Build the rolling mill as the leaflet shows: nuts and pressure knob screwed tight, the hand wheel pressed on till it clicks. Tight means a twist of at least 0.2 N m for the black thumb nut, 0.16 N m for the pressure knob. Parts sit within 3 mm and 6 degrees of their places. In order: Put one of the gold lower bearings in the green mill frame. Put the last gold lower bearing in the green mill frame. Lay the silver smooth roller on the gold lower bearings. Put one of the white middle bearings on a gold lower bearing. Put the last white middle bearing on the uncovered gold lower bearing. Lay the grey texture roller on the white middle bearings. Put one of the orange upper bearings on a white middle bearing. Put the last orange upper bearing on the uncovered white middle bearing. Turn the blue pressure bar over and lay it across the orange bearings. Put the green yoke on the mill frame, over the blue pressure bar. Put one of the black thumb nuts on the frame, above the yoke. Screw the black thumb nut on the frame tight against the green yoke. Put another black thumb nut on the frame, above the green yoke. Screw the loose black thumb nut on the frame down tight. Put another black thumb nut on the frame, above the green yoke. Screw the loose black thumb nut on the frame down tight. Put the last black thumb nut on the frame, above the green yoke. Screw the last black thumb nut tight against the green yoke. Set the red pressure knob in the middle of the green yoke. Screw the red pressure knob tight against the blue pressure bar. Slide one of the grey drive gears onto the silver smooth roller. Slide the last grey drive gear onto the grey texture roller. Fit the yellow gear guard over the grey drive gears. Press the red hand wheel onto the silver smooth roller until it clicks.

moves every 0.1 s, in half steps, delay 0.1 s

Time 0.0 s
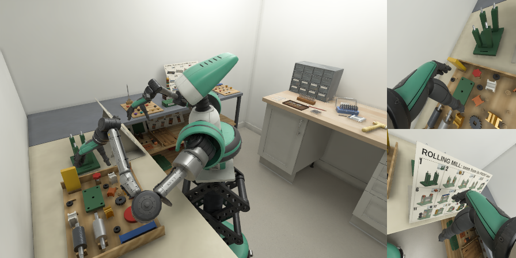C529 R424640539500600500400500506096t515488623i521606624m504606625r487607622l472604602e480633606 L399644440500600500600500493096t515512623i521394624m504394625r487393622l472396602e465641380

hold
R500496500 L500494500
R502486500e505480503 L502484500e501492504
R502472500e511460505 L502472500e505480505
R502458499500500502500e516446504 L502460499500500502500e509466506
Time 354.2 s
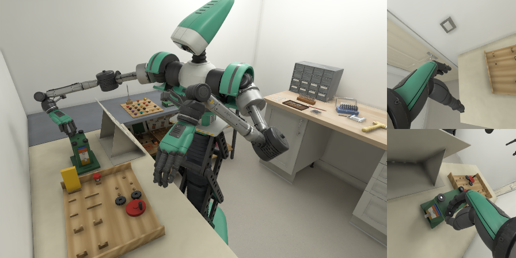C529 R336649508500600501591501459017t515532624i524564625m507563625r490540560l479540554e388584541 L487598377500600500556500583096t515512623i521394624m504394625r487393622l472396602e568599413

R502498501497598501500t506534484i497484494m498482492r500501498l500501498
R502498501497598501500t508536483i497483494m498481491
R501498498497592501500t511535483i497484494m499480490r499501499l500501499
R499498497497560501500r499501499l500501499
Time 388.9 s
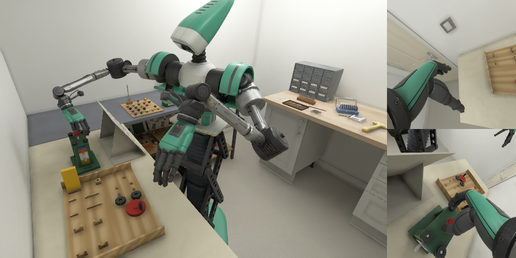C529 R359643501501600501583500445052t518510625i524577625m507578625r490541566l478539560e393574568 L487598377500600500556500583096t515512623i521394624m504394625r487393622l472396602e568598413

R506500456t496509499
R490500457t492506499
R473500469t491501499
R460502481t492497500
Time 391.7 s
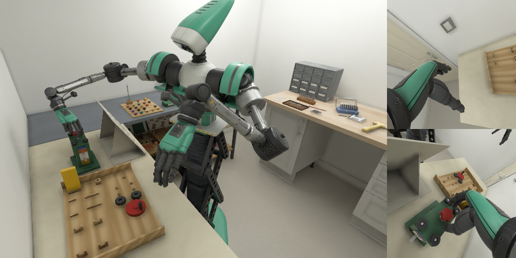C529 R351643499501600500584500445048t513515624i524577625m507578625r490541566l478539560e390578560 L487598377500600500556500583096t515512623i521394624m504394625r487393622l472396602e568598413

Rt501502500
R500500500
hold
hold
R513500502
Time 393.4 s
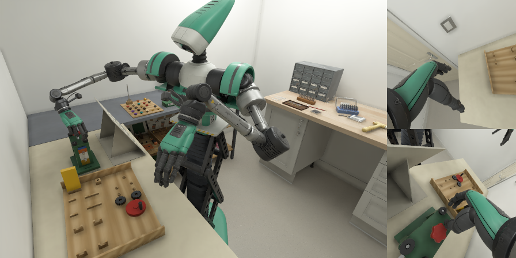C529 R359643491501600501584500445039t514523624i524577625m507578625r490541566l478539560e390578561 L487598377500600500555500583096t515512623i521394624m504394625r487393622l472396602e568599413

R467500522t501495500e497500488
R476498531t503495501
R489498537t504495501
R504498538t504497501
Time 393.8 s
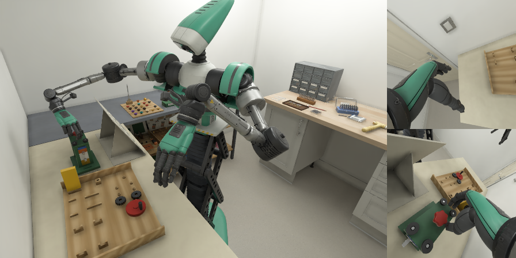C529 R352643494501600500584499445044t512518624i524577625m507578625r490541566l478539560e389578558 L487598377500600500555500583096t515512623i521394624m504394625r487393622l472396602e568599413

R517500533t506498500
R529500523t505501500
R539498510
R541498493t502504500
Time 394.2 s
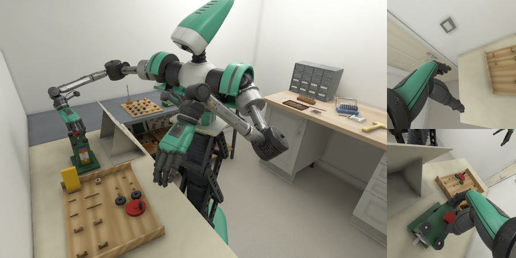C529 R355643501501600501584500445050t516512625i524577625m507578625r490541566l478539560e391576565 L487598377500600500556500583096t515512623i521394624m504394625r487393622l472396602e568599413

R536498480t500505500
R524500469t498506500
R512500461t496507499
R496498458t494506499
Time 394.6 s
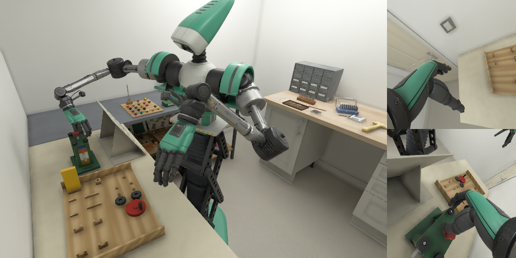C529 R362643499501600501583500445049t521513625i524577625m507578625r490541566l478539560e393575568 L487598377500600500556500583096t515512623i521394624m504394625r487393622l472396602e568599413

R481500462t491502499
R466500474t491498500
R459502489t492495500
R457502506t495494501
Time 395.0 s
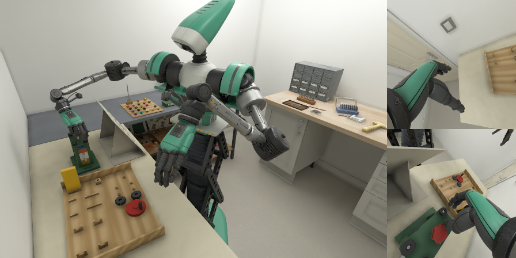C529 R360642491501600501584500445040t515523623i524577625m507578625r490541566l478539560e390577562 L487598377500600500555500583096t515512623i521394624m504394625r487393622l472396602e568599413

R464500520t498493501
R476498531t501495501
R489498537t503498500
R504498538t504500500
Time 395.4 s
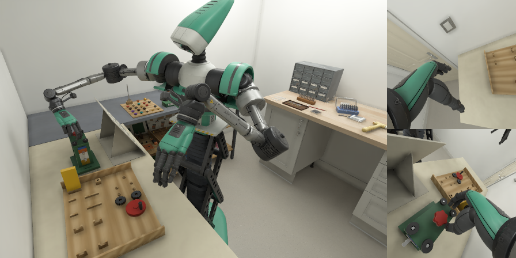C529 R352643494501600500584499445046t510516624i524577625m507578625r490541566l478539560e390579558 L487598377500600500556500583096t515512623i521394624m504394625r487393622l472396602e568599413

R518498531t505501500
R530500521t505502500
R538500509t505504500
R540498495t504506500
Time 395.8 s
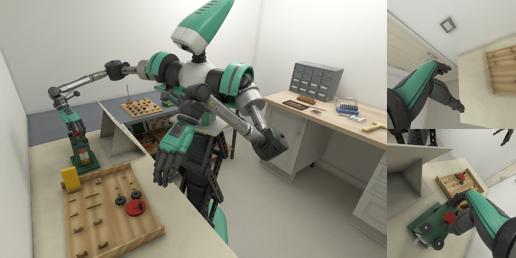C529 R355643501500600501584500445051t514512624i524577625m507578625r490541566l478539560e392576565 L487598377500600500556500583096t515512623i521394624m504394625r487393622l472396602e568599413

R538498481t502508500
R527498467t500509500
R513498460t497509499
R496500458t495507499
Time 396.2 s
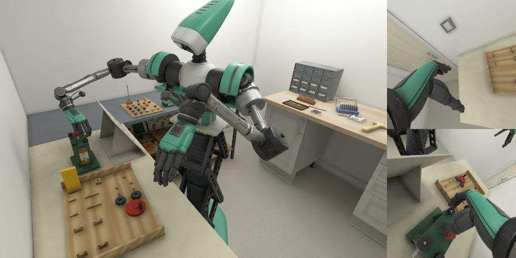C529 R362643499501600501583500445048t521515625i524577625m507578625r490541566l478539560e393575568 L487598377500600500556500583096t515512623i521394624m504394625r487393622l472396602e568599413

R481500462t493503499
R468500475t494498500
R461502490t495496501
R461502507t498494501
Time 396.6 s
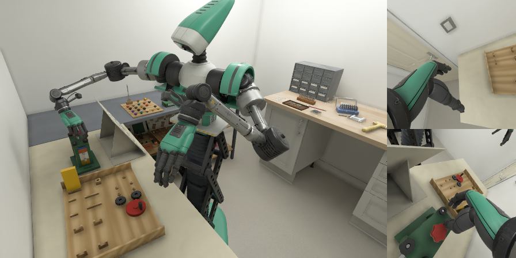C529 R359642491501600501584500445039t515524623i524577625m507578625r490541566l478539560e390578561 L487598377500600500555500583096t515512623i521394624m504394625r487393622l472396602e568599413

R465500521t500492501
R476498531t501493500
R486498538t503493501
R491500536t504496500
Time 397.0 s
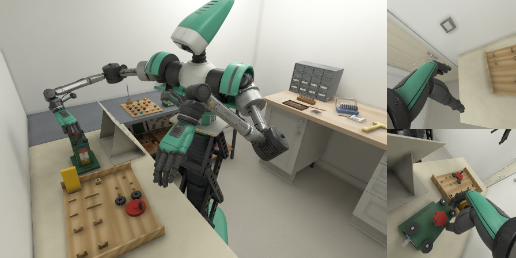C529 R352643494501600500584500445045t511517624i524577625m507578625r490541566l478539560e390579558 L487598377500600500555500583096t515512623i521394624m504394625r487393622l472396602e568599413

R494500530t504498500
R496500518t501501500
Rt500502500
R500500500t500503500
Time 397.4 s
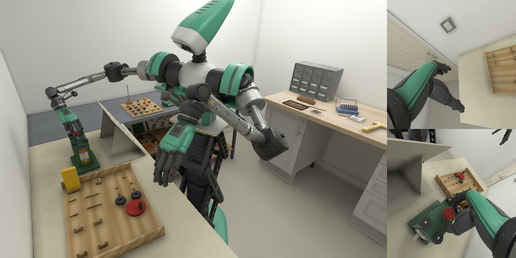C529 R350643501501600500584500445049t515513624i524577625m507578625r490541566l478539560e390578561 L487598377500600500556500583096t515512623i521394624m504394625r487393622l472396602e568599413

Rt500502500
hold
hold
R513498502
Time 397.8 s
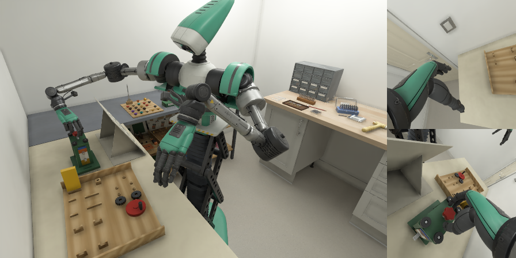C529 R350643501501600501584500445046t515516624i524577625m507578625r490541566l478539560e390578561 L487598377500600500556500583096t515512623i521394624m504394625r487393622l472396602e568599413

R526498502
R536498504
R538498503
R539500492
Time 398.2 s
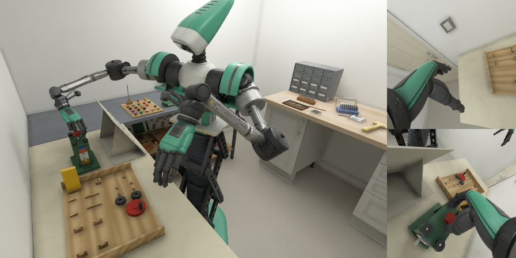C529 R356643501500600501584500445051t514512625i524577625m507578625r490541566l478539560e392576565 L487598377500600500556500583096t515512623i521394624m504394625r487393622l472396602e568599413

R536500480t500507500
R527498467t499509500
R516498459t496510499
R498498454t493508499
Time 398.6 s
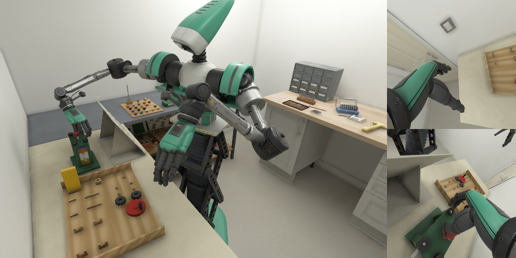C529 R362643498501600501583500445048t522515625i524577625m507578625r490541566l478539560e393575568 L487598378500600500556500583096t515512623i521394624m504394625r487393622l472396602e568599413

R480500459t491504499
R467502473t492499500e486508460
R461502490t495497500e492508467
R461498507t499496500e495508478
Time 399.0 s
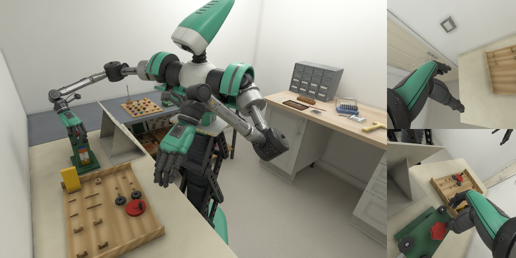C529 R358643491501600501584500445040t513522624i524577625m507578625r490541566l478539560e390578561 L487598377500600500555500583096t515512623i521394624m504394625r487393622l472396602e568599413

R467500522t502496501e499506488
R477498529t504495501e500496500
R487498536
R491500536t505496500
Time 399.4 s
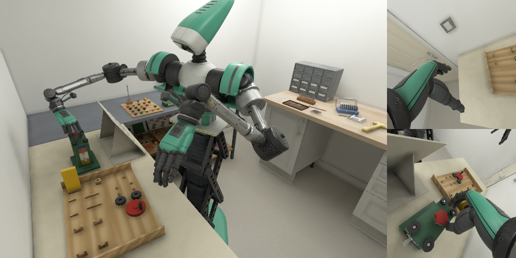C529 R352643495501600500584499445045t511518624i524577625m507578625r490541566l478539560e389578558 L487598377500600500555500583096t515512623i521394624m504394625r487393622l472396602e568598413

R493500532t506498500
R497500521t503500500
Rt500501500
R500500500
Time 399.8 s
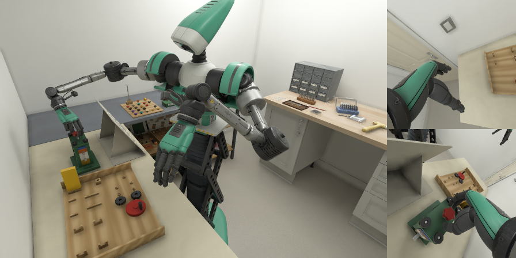C529 R350643501501600500584500445047t516515624i524577625m507578625r490541566l478539560e390577561 L487598377500600500556500583096t515512623i521394624m504394625r487393622l472396602e568598413

hold
hold
hold
Rt499503500i500497500m500497500
Rt499505500i500495500m500495500
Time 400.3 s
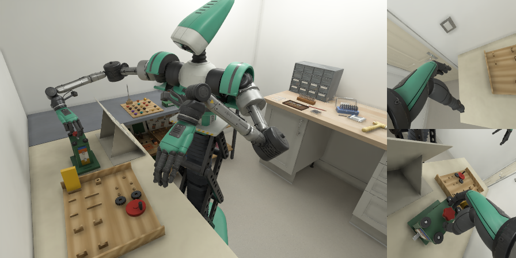C529 R350643501501600501584500445047t516516624i524577625m507578625r490541566l478539560e390577561 L487598377500600500556500583096t515512623i521394624m504394625r487393622l472396602e568598413

Ri500495500m500495500
Rt500504500i500495500m500495500
Rt500504500i500495500m500495500
Rt500504500i500498500m500495500
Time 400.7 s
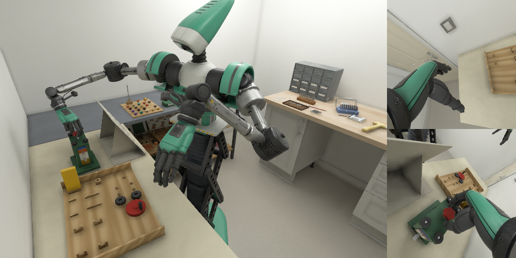C529 R350643501501600501584500445036t515521624i524571625m507572625r490541566l478539560e390577561 L487598377500600500556500583096t515512623i521394624m504394625r487393622l472396602e568598413

Rt500499500i500501500m500497500
Rt501513497i499493498m499494497r500500499l501500499
Rt502527492i498485496m499488495r500500497l501500497
Rt502527492m499488495
Rm500487495r500500497l501500497
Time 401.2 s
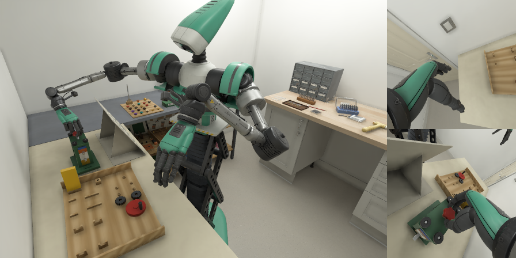C529 R350643501501600501584500445030t515524624i524569625m506568625r490541564l479539558e390577561 L487598377500600500556500583096t515512623i521394624m504394625r487393622l472396602e568598413

Ri498486496r500500497l501500498
R500498500500504500500l500500498
R500500500500528500500r500500497l500500498
R500500500499554502500
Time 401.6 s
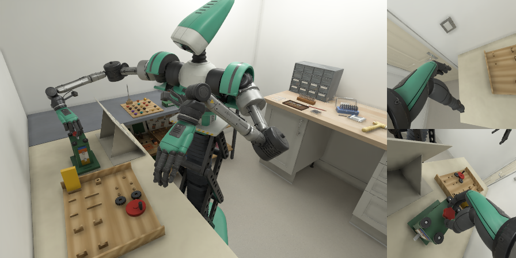C529 R350643501501600501582500443030t515524624i524569625m506568625r490540560l479539555e390577561 L487598377500600500556500583096t515512623i521394624m504394625r487393622l472396602e568598413

R500500500499568502500t503526492r500501497l500501498
R500500500500570500500t503530490i498484496m499486495l500501498
R500500500500570500500t504531489i498483495m499485494
R500500500499566502500t504533488m499484494r499501499l500501499
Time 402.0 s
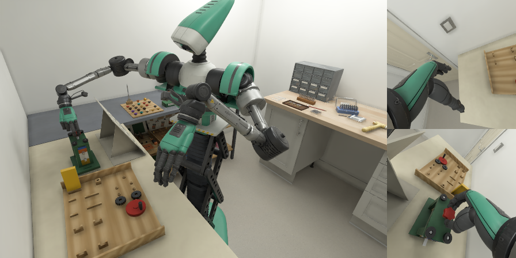C529 R351643501501600501546501411029t514524624i524568625m506568625r490541557l479540552e394573572 L487598377500600500556500583096t515512623i521394624m504394625r487393622l472396602e568598413

R500500500497542501500l500501499
Rt504535487i497482495r500501499
R501500498r500501499l500501499
R501500498500500500500m500484493
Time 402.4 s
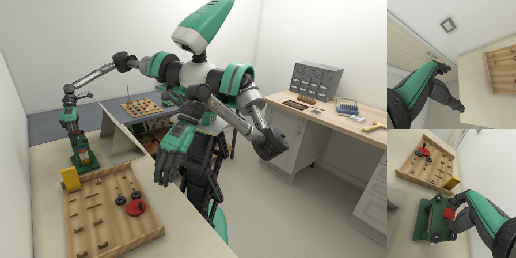C529 R351643501501600500522500403029t514524624i523568625m505568625r490542556l478542551e398568579 L487598377500600500556500583096t515512623i521394624m504394625r487393622l472396602e568598413

Rt506537485i498481494m500483493
hold
R500500500500504500500
R501500498500528500500
R501500498502554501500
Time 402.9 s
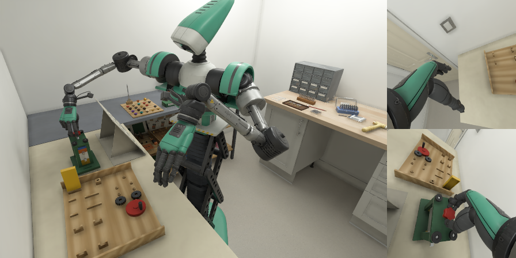C529 R351643501501600500519500402029t514524624i524568625m505568625r490543556l478542551e398568579 L487598377500600500556500583096t515512623i521394624m504394625r487393622l472396602e568598413

R500502500502568501500
R500502500499570502500
R500500500499566502500e518472518
R501500498500562500500
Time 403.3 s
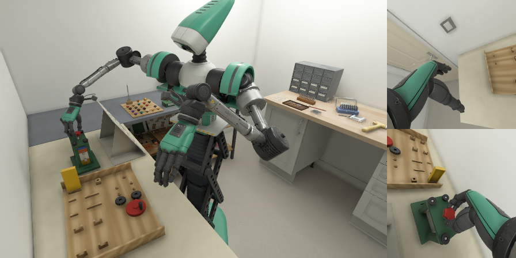C529 R351643501501600500472500404029t514524624i524568625m505568625r490543556l478542551e403562584 L487598377500600500555500583096t515512623i521394624m504394625r487393622l472396602e568598413

R501500498500544500500
R501500498499522502500
hold
hold
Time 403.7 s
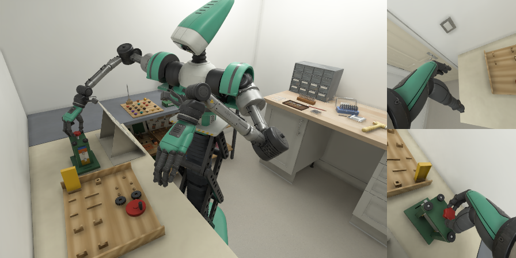C529 R351643501500600500448500415029t514524624i524568625m505568625r490543556l478542551e404558585 L487598377500600500556500583096t515512623i521394624m504394625r487393622l472396602e568599412

R501500498503502499500
R501500498503522499500
R501502498500544500500e501504503
R501502498500560500500
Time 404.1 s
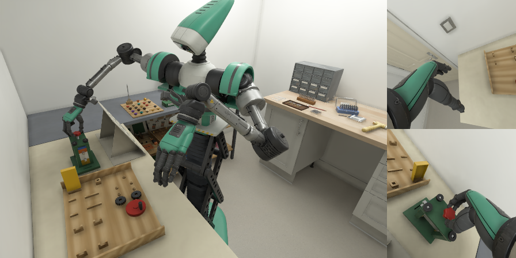C529 R351643501501600500439501421029t513524624i524568625m505568625r490543556l478542551e404558585 L487598377500600500556500583096t515512623i521394624m504394625r487393622l472396602e568599412

R501500498500568500500
R499500497502572501500
R499500497501572503500
R499500497501554503500
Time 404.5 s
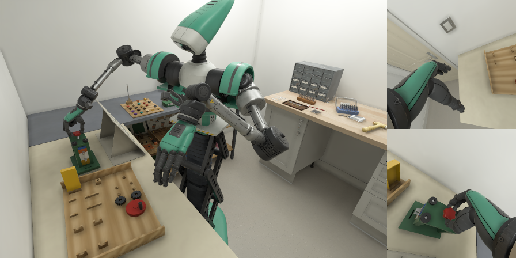C529 R351643501501600500409501458028t513524624i524568625m505568625r490543556l478542551e403560585 L487598377500600500555500583096t515512623i521394624m504394625r487393622l472396602e568598413

R499500497500526500500
hold
Rt508536485i497480493
hold
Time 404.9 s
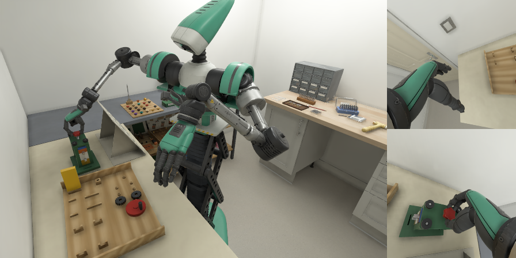C529 R351643501501600499403500474028t513525624i524568625m505568625r490543556l478542551e401563583 L487598377500600500556500583096t515512623i521394624m504394625r487393622l472396602e568598413

R499500497502518501500
R499500497502546501500
R499500497500566500500
R500500496500572500500
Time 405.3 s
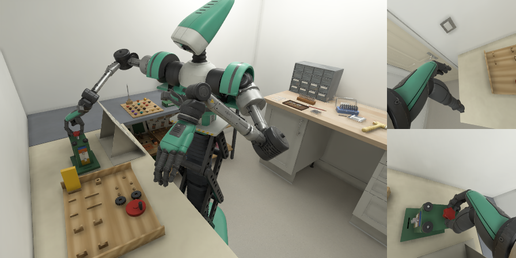C529 R351643501500600500400500495028t514524624i524568625m505568625r490543556l478542551e400565581 L487598377500600500555500583096t515512623i521394624m504394625r487393622l472396602e568598413

R500500496501572498500
R499498497503570499500
R499498497503554499500
hold
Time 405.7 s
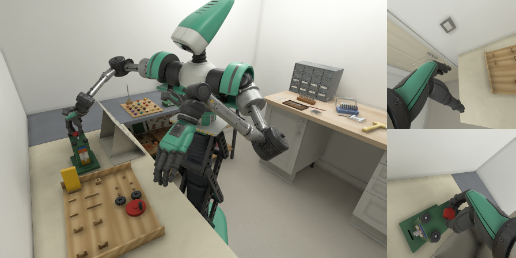C529 R351643501500600500410500543028t514525624i524568625m505568625r490543556l478542551e394573572 L487598377500600500555500583096t515512623i521394624m504394625r487393622l472396602e568598413

hold
R499498497500506500500
R499498497500524500500
R499498497501544498500
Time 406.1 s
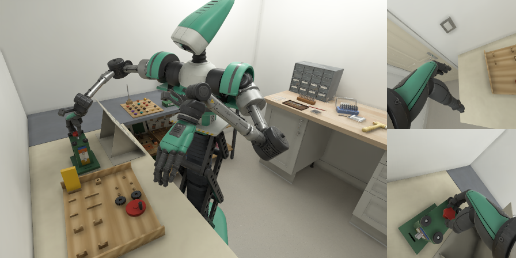C529 R351643501500600500414500551028t514525624i524568625m505568625r490543556l478542551e393575569 L487598377500600500556500583096t515512623i521394624m504394625r487393622l472396602e568598413

R498498495501556498500
R498498495503554499500
R500498496500534500500t509536486m501483493
R499498497500514500500
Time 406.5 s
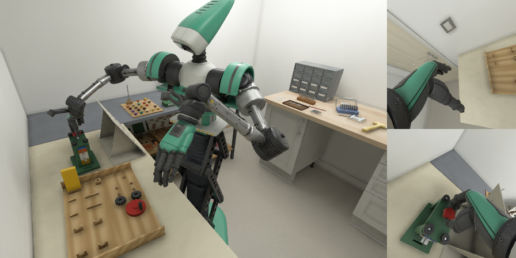C529 R351643501500600500438500578028t513525624i524568625m505568625r490543556l478542551e391580562 L487598377500600500556500583096t515512623i521394624m504394625r487393622l472396602e568598413

hold
hold
R498498495501502498500t506528490i497484495m500487495
R498498495501496498500t502510498i499495499m500495499
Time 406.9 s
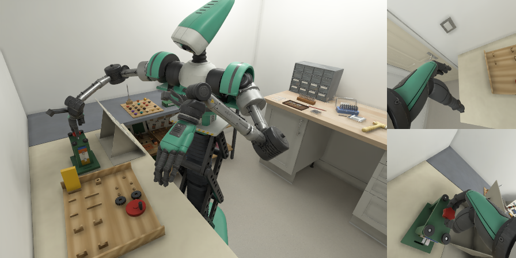C529 R351643501500600500440500580029t515524624i525568625m507568625r490543556l478542551e391581560 L487598377500600500556500583096t515512623i521394624m504394625r487393622l472396602e568598413

R497500496500456500500t500499500i500501500m500501500
R497500496500414500500t500499500i500501500
R499500497501392498500t501498500i500502500m500501500
R501500498501388498500t501498500i500502500m500501500
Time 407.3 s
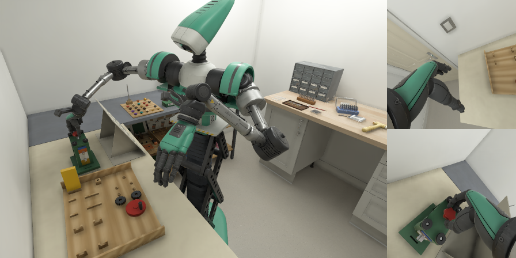C529 R351643500500600500414500551033t514522624i525570625m506571626r490543556l478542551e392577567 L487598377500600500556500583096t515512623i521394624m504394625r487393622l472396602e568598413

R502498501500390500500t500494500i500505500m500504500r500499501l500499501e540436573
R501498503500390500500t500492500i500507500m500509499r500497503
R501498503501392498500t501495500m500507499r500498506l500499504
R503500504499396497500t501499500i499502500m500502500r500499504l501497505
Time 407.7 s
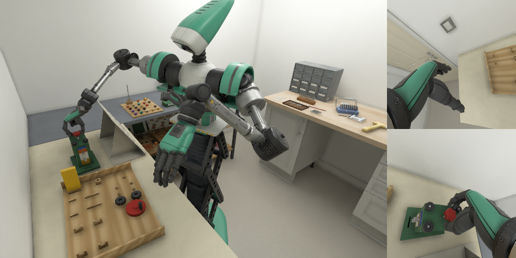C529 R351644500501600501404501474046t514515624i525576626m506577625r490540558l478541552e400565581 L487598377500600500555500583096t515512623i521394624m504394625r487393622l472396602e568599413

R498498504498412499500r500500503l501498506
R496498505497430501500r500500502
R496498503498440499500t500501500r500500502
R497498501500442500500r500500502l500500502
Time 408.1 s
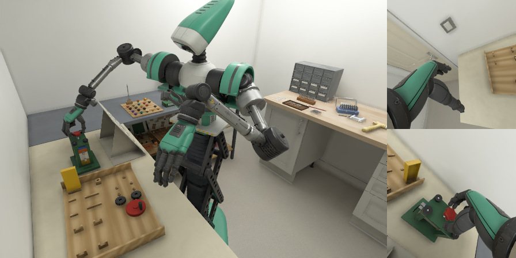C529 R352644500501600501435501424047t515516624i524577626m506577626r490540563l478539558e404558585 L487598377500600500556500583096t515512623i521394624m504394625r487393622l472396602e568599412

R496498500500442500500r500500502
R497500501498442499500r500500502
R500500500499440497500r500500502
R500500500501430498500l501500500
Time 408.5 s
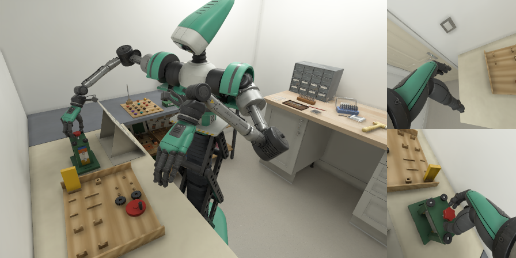C529 R351643501500600501471501404046t515516624i524577626m506577626r490540565l478539560e403560585 L487598377500600500556500583096t515512623i521394624m504394625r487393622l472396602e568599413

R501498498500412500500
R500498500498398499500
R498500499499390497500
R498500499501390498500
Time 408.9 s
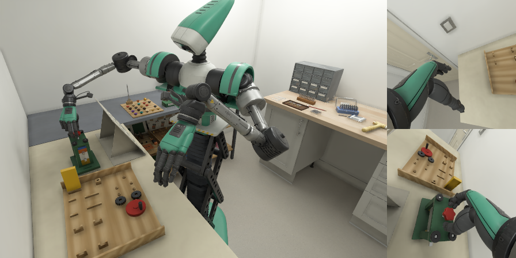C529 R351643501500600500535500406046t515516624i524577626m506577626r490540566l479539560e398568578 L487598377500600500556500583096t515512623i521394624m504394625r487393622l472396602e568599413

R500500500501390498500
R500500500501390498500
R500502500503390499500e474530394
R500500500502410501500
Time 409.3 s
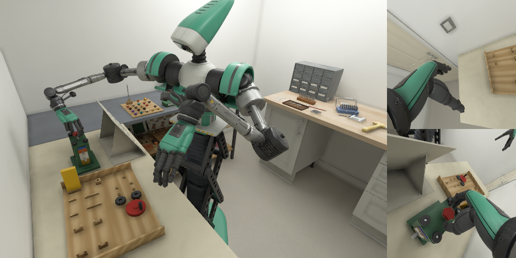C529 R350643500501600499592498460046t515516624i524577626m506577626r490540566l479539560e390579560 L487598377500600500555500583096t515512623i521394624m504394625r487393622l472396602e568599413

R500498500504452502500
R501500503504484500500
hold
hold
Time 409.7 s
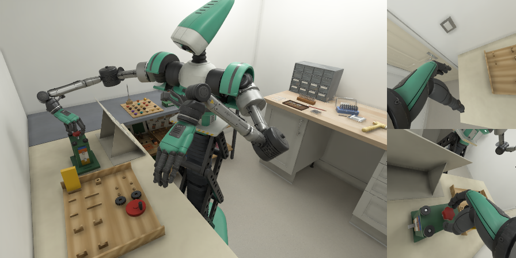C529 R350643500501600500600499491046t515516624i524577626m506577626r490540566l479539560e388581549 L487598377500600500556500583096t515512623i521394624m504394625r487393622l472396602e568599412

Rt500505500i500495500m500495500
hold
Ri500495500m500494500
Rt500504500i500495500m500494500
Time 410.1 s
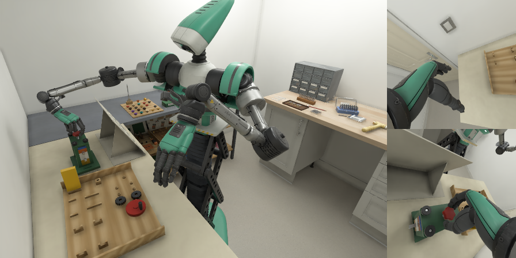C529 R350643500501600501600499491038t515520624i524573626m506573626r490540566l479539560e388581548 L487598377500600500556500583096t515512623i521394624m504394625r487393622l472396602e568599413

Ri500499500m500494500
Rt500504500m500497500
Rt500504499i500496499m500497499
Rt501516496i499489497m500491496r500500498l500500498
Rt502525492i498484496m499486494r500500497
Rt502525492r500500497l501500497
